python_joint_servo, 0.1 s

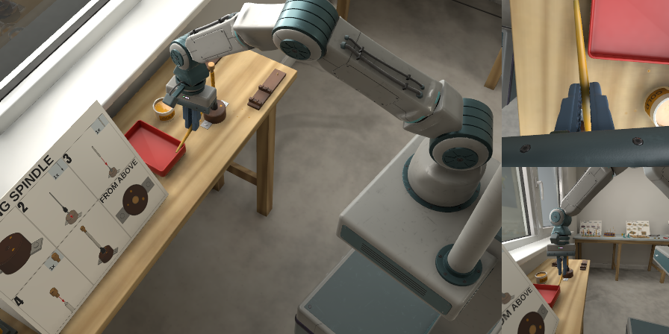R joints -30 52 -17 84 30 49 69, 611 219 76, -4 14 -99, 94 33 0, 9. Torso joints 517. Base. Camera -137 807 1276, 38 -41 -83, -74 -68 -1
arm.servo_j([-0.520, 0.909, -0.305, 1.474, 0.522, 0.851, 1.201])
arm.gripper.move(0.009)
torso.move(0.517)
base.move(0.000, 0.000, 0.000)

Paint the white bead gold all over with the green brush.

arm.servo_j([-0.519, 0.910, -0.306, 1.467, 0.521, 0.855, 1.203])
arm.gripper.move(0.000)
